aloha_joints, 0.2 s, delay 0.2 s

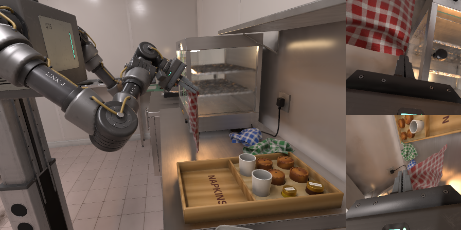R joints 47 9 -59 114 6 -102 -38, 587 -26 309, 79 4 -61, -61 -3 -79, 2. L joints 25 17 -24 129 -2 -97 32, 578 213 310, 82 4 -58, -5 100 0, 1. Torso joints 944. Base. Camera 507 -785 456, 0 95 -30, 100 -2 -7
[0.438, 0.296, -0.422, 2.257, -0.029, -1.686, 0.567, 0.01, 0.816, 0.164, -1.030, 1.997, 0.106, -1.772, -0.667, 0.02, 0.944, 0.000, 0.000, 0.000]

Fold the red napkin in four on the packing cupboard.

[0.431, 0.305, -0.427, 2.231, -0.033, -1.651, 0.580, 0.03, 0.800, 0.165, -1.016, 1.973, 0.108, -1.746, -0.684, 0.00, 0.944, 0.000, 0.000, 0.000]
